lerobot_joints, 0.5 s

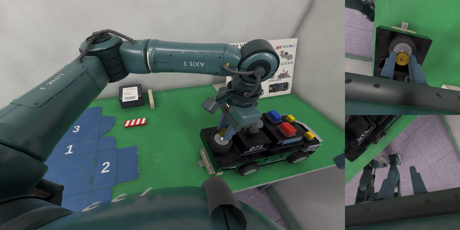R joints 115 72 -89 133 -67 103 62, 301 -264 276, 1 0 -100, 3 -100 0, 31. L joints 94 6 -87 94 -86 93 27, 387 -58 190, 0 0 -100, 88 47 0, 27. Torso joints 383. Base. Head 16 46. Camera 107 22 513, 67 19 -72, 27 -96 0
{"right_j1.pos": 115.4, "right_j2.pos": 71.7, "right_j3.pos": -88.7, "right_j4.pos": 132.8, "right_j5.pos": -66.8, "right_j6.pos": 102.8, "right_j7.pos": 62.1, "right_grip.pos": 28, "left_j1.pos": 93.7, "left_j2.pos": 5.8, "left_j3.pos": -86.8, "left_j4.pos": 94.2, "left_j5.pos": -86.1, "left_j6.pos": 93.4, "left_j7.pos": 26.8, "left_grip.pos": 24, "t1.pos": 383.4, "forward.pos": 0.0, "left.pos": 0.0, "turn_left.pos": 0.0, "pan.pos": 15.6, "tilt.pos": 45.7}

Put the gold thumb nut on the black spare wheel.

{"right_j1.pos": 115.4, "right_j2.pos": 71.7, "right_j3.pos": -88.7, "right_j4.pos": 132.8, "right_j5.pos": -66.8, "right_j6.pos": 102.8, "right_j7.pos": 62.1, "right_grip.pos": 28, "left_j1.pos": 92.6, "left_j2.pos": 5.9, "left_j3.pos": -87.8, "left_j4.pos": 94.6, "left_j5.pos": -87.2, "left_j6.pos": 92.4, "left_j7.pos": 26.9, "left_grip.pos": 21, "t1.pos": 383.4, "forward.pos": 0.0, "left.pos": 0.0, "turn_left.pos": 0.0, "pan.pos": 15.5, "tilt.pos": 45.7}
